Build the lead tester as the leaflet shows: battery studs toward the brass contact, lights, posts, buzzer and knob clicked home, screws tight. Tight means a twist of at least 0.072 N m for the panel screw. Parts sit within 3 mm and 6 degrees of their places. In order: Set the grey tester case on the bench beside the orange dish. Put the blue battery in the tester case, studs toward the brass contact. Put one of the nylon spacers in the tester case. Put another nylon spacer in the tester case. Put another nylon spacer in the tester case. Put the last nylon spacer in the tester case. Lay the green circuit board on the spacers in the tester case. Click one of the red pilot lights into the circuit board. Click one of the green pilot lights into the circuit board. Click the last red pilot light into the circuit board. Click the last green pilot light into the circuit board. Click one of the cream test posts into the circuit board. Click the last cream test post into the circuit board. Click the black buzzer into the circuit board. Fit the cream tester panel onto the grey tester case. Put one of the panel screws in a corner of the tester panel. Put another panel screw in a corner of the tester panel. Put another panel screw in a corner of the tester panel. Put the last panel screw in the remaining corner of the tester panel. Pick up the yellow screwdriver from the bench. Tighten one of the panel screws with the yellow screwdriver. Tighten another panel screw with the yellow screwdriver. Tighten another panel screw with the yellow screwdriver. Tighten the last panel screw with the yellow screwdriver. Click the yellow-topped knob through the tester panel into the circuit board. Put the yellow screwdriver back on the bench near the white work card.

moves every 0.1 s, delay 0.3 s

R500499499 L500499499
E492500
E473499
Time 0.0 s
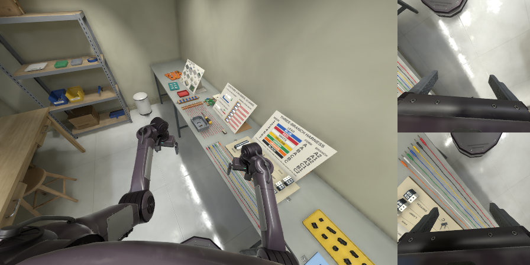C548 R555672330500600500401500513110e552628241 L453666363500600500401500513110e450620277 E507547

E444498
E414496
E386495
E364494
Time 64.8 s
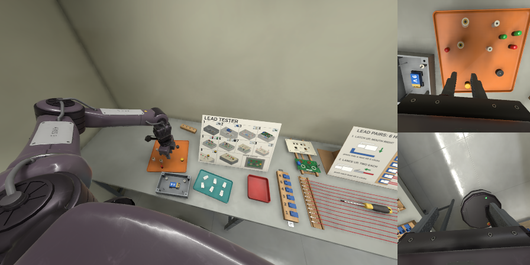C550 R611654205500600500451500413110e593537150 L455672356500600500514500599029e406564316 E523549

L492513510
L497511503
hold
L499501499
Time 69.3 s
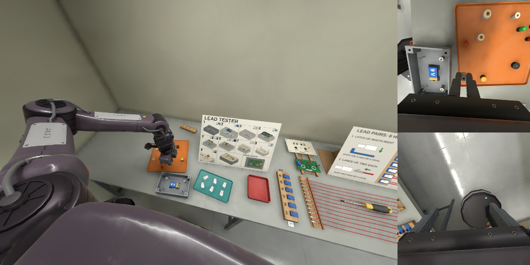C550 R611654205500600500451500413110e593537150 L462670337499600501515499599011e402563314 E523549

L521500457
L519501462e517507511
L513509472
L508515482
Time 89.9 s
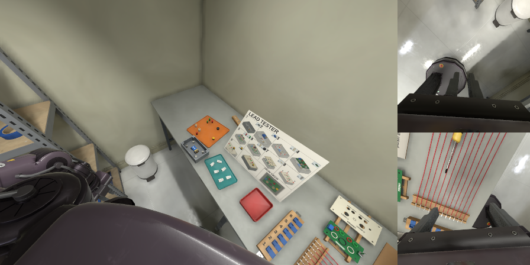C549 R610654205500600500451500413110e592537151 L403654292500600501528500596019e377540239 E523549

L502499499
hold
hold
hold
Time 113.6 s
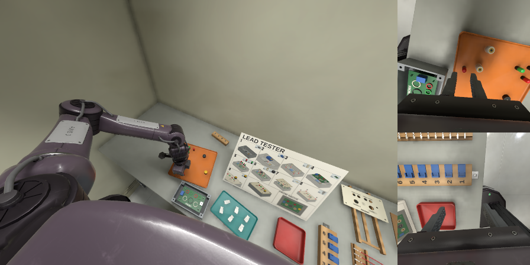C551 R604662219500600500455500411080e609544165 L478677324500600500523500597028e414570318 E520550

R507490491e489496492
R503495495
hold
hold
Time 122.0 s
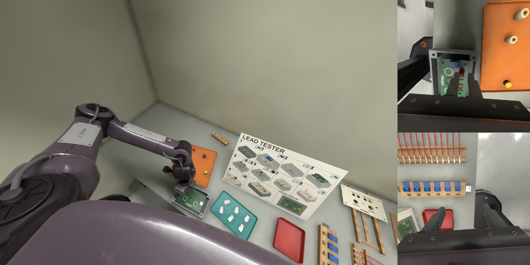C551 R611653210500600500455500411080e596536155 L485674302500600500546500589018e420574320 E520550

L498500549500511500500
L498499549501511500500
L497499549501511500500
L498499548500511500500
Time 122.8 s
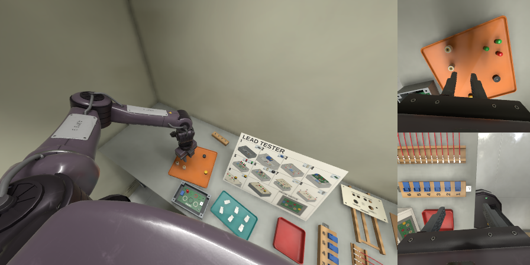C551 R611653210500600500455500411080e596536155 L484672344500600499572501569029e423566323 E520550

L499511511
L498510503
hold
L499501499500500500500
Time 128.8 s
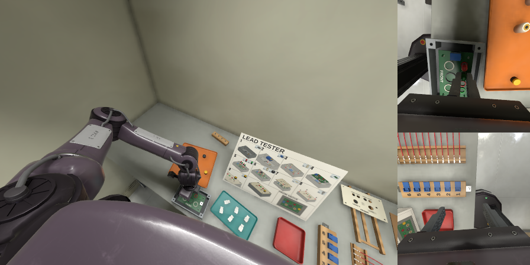C551 R611653210500600500455500411080e596536155 L490680297500600500545500589011e427579321 E520550

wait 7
L499500500500500500514
L499500500500500500507
hold
hold
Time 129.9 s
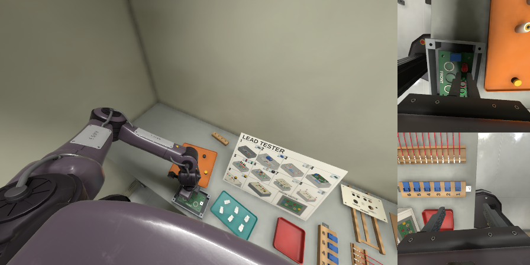C551 R611653210500600500455500411080e596536155 L490681297500600500545500589011e427579321 E520550

hold
hold
hold
hold
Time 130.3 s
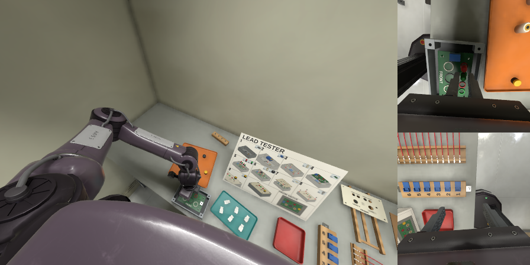C551 R611653210500600500455500411080e596536155 L490681298500600500545500589018e427579321 E520550

L499495499
L499490500501500500511
L499482505
L499476512
L500482529
L500493545499500500500
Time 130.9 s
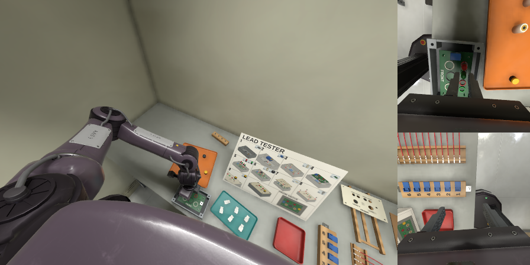C551 R611653210500600500455500411080e596536155 L490678298500600500545500589018e427578321 E520550

L500499552
L501499553e501491503
L500499553e506489505
L501499553
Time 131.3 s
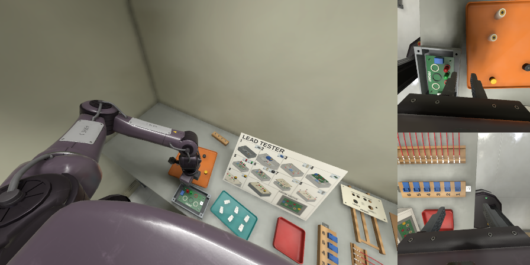C551 R611653210500600500455500411080e596536155 L490672313500600500545500589029e424573322 E520550

L501500552
L500500552
L500499552
L501500550
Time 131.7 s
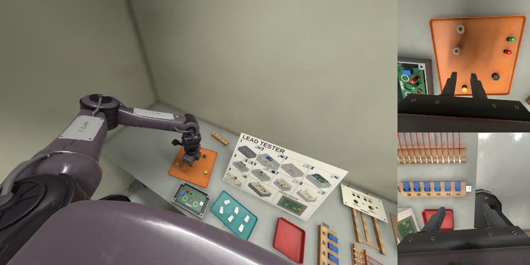C551 R611653210500600500455500411080e596536155 L491672337500600499545501589029e426569324 E520550

L500505541
L500510529
L499511515
L499510505
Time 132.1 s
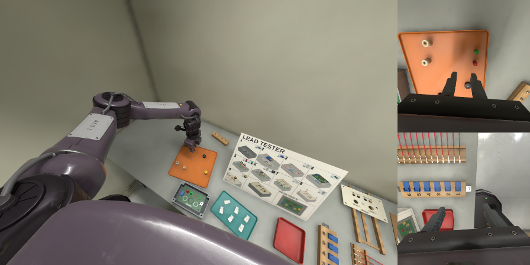C551 R611653210500600500455500411080e595536154 L492672359500600499545501589029e434569326 E520550

L498506500
hold
hold
hold
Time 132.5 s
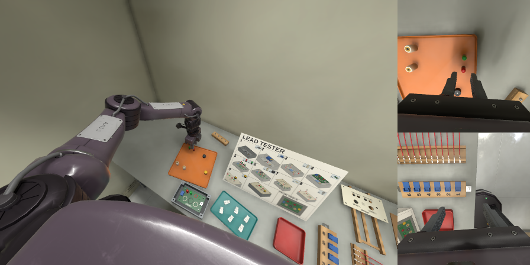C551 R611653210500600500455500411080e595536154 L492677365500600499545501589029e441571326 E520550

L499504499
L499509499501500500500
L499515499
L499519500
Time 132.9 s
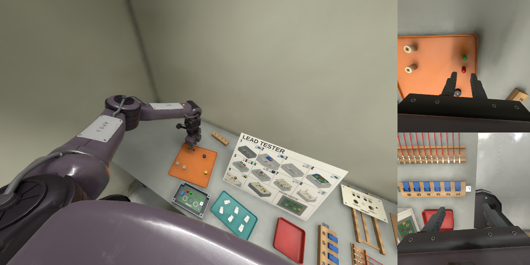C551 R611653210500600500455500411080e595536154 L492677365500600500545500589029e441572326 E520550

L499517499500500499500
L499511500
hold
L499500499
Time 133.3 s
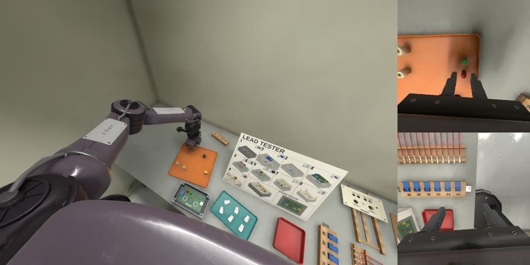C551 R611653210500600500455500411080e595536154 L492685365500600500545500589029e443575325 E520550

L499499499500500500478
hold
hold
hold
hold
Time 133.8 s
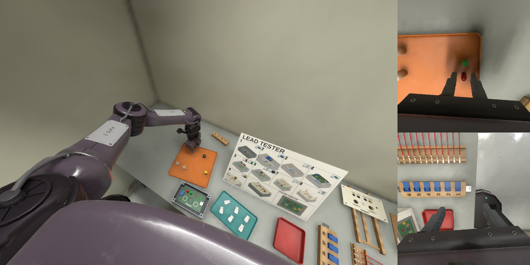C551 R611653210500600500455500411080e595536154 L492687365500600500545500589029e444577325 E520550

hold
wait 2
L499495500
L499488500e498491502
L499478499e494485504
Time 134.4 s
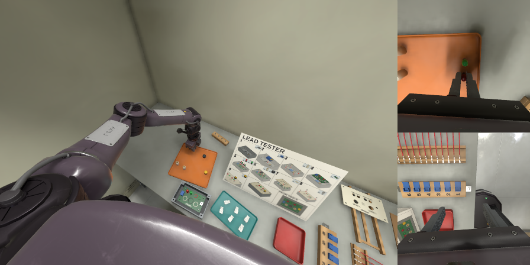C551 R611653210500600500455500411080e595536154 L492687365500600500545500589011e444577325 E520550

L499470497
L499465489
L499466478
L501479463
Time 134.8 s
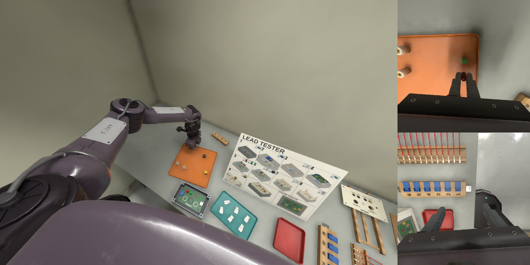C551 R611653210500600500455500411080e595536154 L492681365500600501545499589011e442573326 E520550

L502493451
L502499447
L502500447e491502497
L502501446
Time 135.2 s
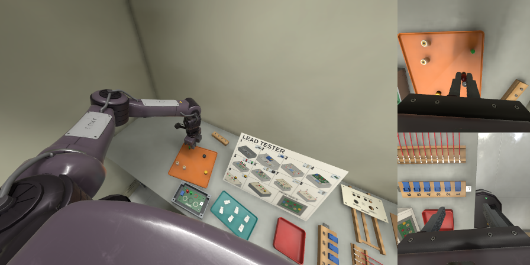C551 R611653210500600500455500411080e595536154 L492668356500600501545499589011e433567326 E520550

L502501446
L502500447
L502500447
L502500447
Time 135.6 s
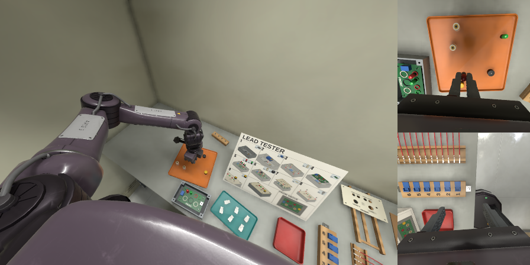C551 R611653210500600500455500411080e595536155 L494668333500600501545499589011e427568324 E520550

L502500450e513508501
L502502458
L501505467
L500508480
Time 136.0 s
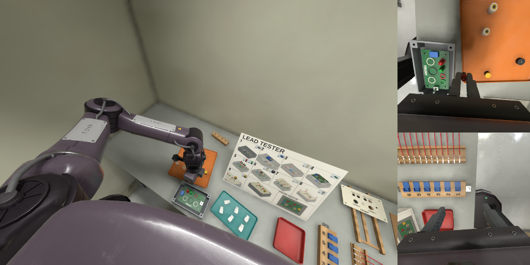C551 R611653210500600500455500411080e596536155 L495669309500600501545499589011e428573323 E520550

L499509492
L498506498
hold
L499500500
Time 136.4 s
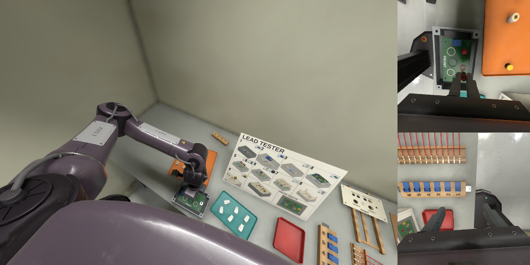C551 R611653210500600500455500411080e595536155 L496671295500600501545499589011e432577324 E520550

hold
hold
L500503499
L500508500500499500500
L500512500
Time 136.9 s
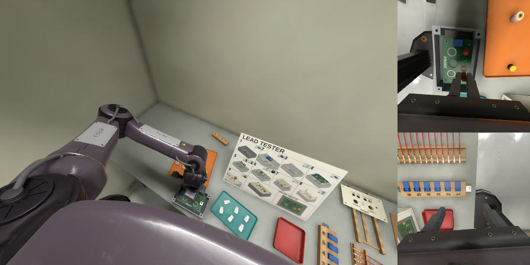C551 R611653210500600500455500411080e596536155 L496672294500600500545500589011e433578323 E520550

L499514500
L499512499
L498510499
L498508499
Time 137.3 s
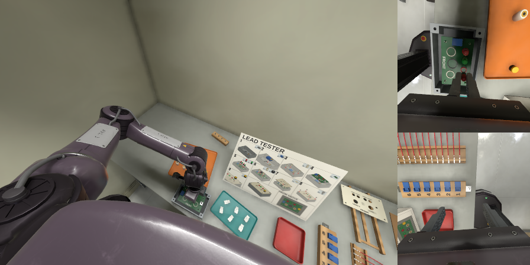C551 R611653210500600500455500411080e596536155 L496676294500600500544500590011e433579323 E520550

L499506500
hold
hold
hold
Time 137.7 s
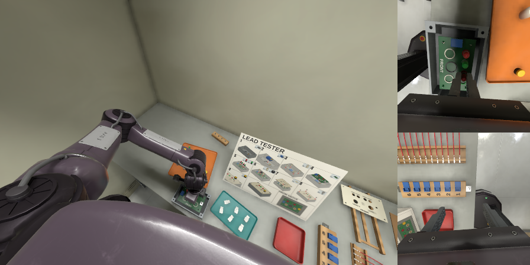C551 R611653210500600500455500411080e596536155 L496681294500600500544500590011e433582322 E520550

L499500500
hold
hold
hold
hold
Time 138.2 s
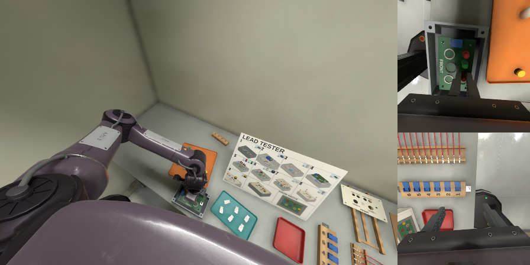C551 R611653210500600500455500411080e596536155 L496681294500600500544500590011e433582322 E520550

hold
hold
hold
L499500499500500500515
L499500499500500500507
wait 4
L499499500
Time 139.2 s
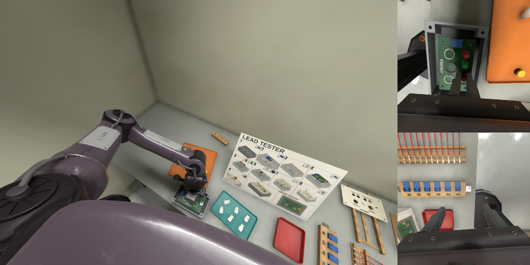C551 R611653210500600500455500411080e596536155 L496681294500600500544500590013e434582322 E520550

hold
hold
hold
L499497499
L499492500500500500511
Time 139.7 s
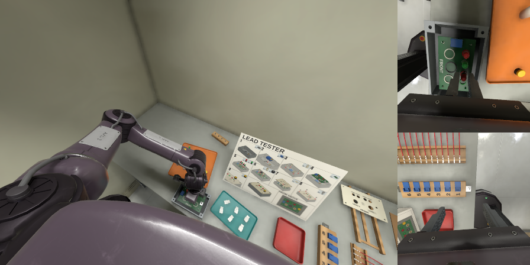C551 R611653210500600500455500411080e596536155 L496681294500600500544500590018e434582322 E520550

L499483504
L498476510
L495482525
L492492540
L491497548
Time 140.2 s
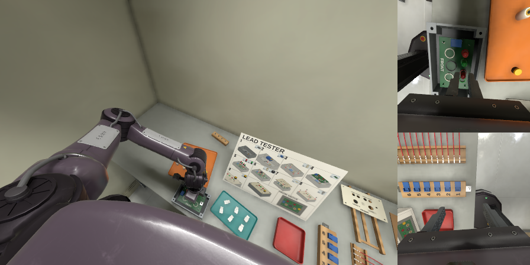C551 R611653210500600500455500411080e596536155 L496677295500600500544500590018e433580322 E520550

L491499550
L491500551e493489501
L491499550e497489502
L491499550e500492502
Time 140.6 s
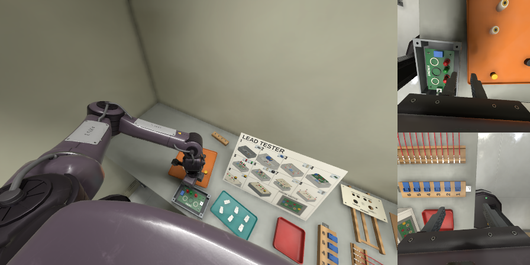C551 R611653210500600500455500411080e596536155 L493672314500600500544500590029e426573323 E520550

L491499550e502494502
L491499550e507496503
L491500550e511496504
L491500549
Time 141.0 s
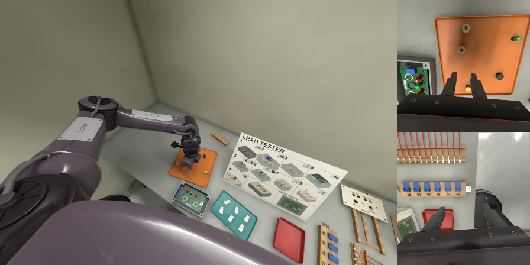C551 R611653210500600500455500411080e595536155 L489672337500600500544501590029e425569323 E520550

L492500546
L493505537
L495510526
L497512513
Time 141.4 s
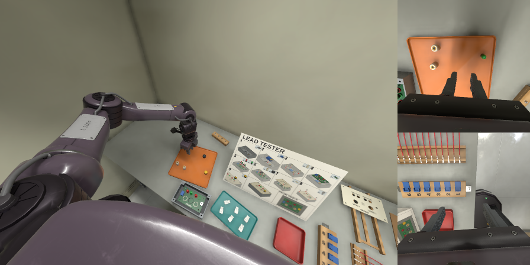C551 R611653210500600500455500411080e596536155 L486672356500600500544500590029e429568325 E520550

L498510504
L498506499
hold
hold
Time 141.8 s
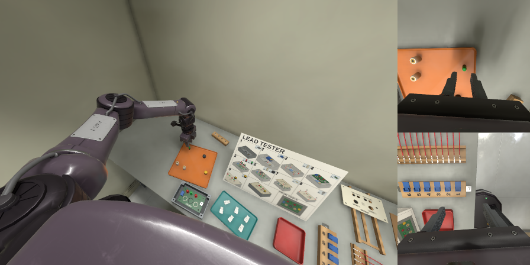C551 R611653210500600500455500411080e595536154 L485676369500600500544501590029e436570326 E520550

hold
L499503500
L499509500
L500515500
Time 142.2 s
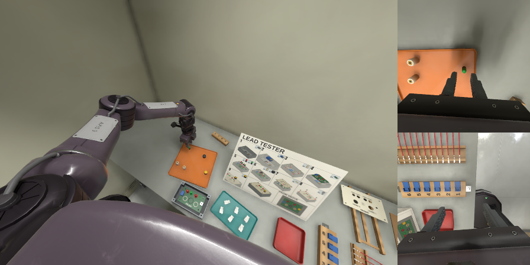C551 R611653210500600500455500411080e595536155 L484677369500600500544500590029e437571326 E520550

L500518500501501499500
L499516499
L499510499500500500500
L499505499
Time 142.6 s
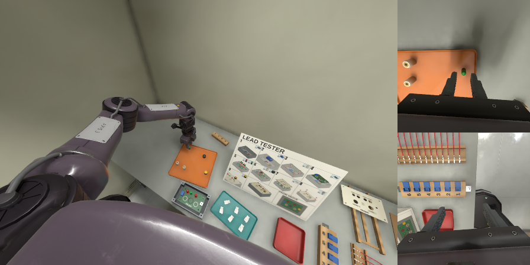C551 R611653210500600500455500411080e595536155 L484681369500600500544500590029e439573325 E520550

hold
hold
L499499500500500500478
hold
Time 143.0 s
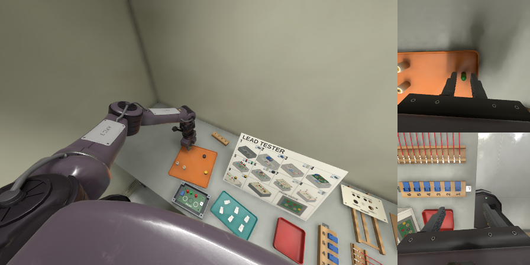C551 R611653210500600500455500411080e595536154 L485687369500600500545500589029e441576325 E520550

hold
hold
L499499499
hold
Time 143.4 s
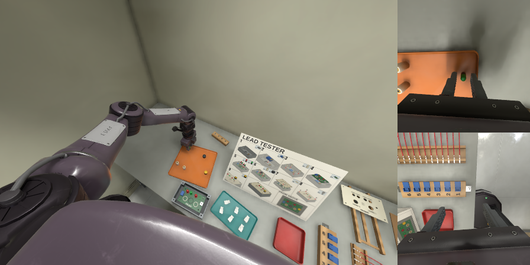C551 R611653210500600500455500411080e595536154 L484687369500600500545500589029e441576325 E520550

hold
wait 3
L499495499
L499489499
L499480499
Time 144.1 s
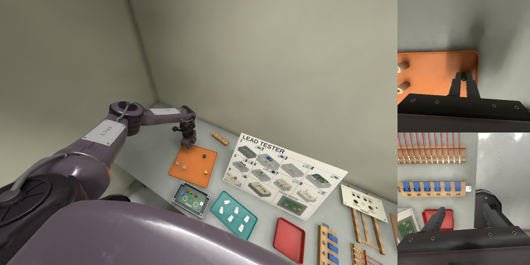C551 R611653210500600500455500411080e595536154 L484687369500600500545500589011e441576325 E520550

L499472497
L500465492
L502464483e481480500
L506477468e483486499
